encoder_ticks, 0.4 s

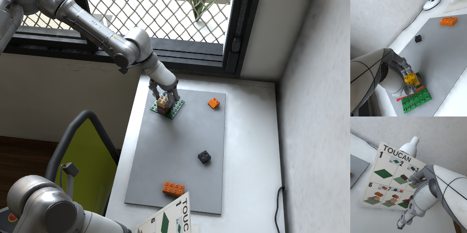R joints 98 27 -62 87 -116 95 -103, 600 98 1031, 0 0 -100, 100 0 0, 104, tips 9 -10 133, 25 112 135, 7 113 135, -11 113 131. L joints 33 110 -57 105 113 -26 -11, 507 633 857, 0 -1 -100, -98 18 0, 25, tips 15 -28 134, 25 -70 135, 7 -70 135, -11 -47 60. Torso joints 607. Base. Camera 773 -36 1764, -18 55 -81, 94 33 1
3168,2357,1340,3040,725,3132,870,104,9,-10,133,25,112,135,7,113,135,-11,113,131,2420,3296,1397,3237,3332,1753,1921,25,15,-28,134,25,-70,135,7,-70,135,-11,-47,60,607,0,0,2048

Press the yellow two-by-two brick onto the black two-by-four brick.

3169,2356,1340,3038,726,3133,869,104,9,-10,133,25,112,135,7,113,135,-11,113,131,2420,3294,1397,3235,3335,1747,1919,13,15,-28,135,25,-71,135,7,-70,134,-11,-46,60,606,0,0,2048
